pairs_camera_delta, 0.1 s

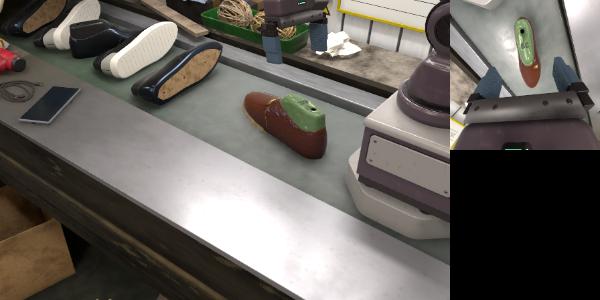R 135 -187 884, 15 92 37, -86 31 -40, 94. Camera 546, -1 -81 -59

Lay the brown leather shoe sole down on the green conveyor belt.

position x=+1 y=-2 z=+0 rotation rx=-0.2 ry=+0.1 rz=-0.1 grip=+1
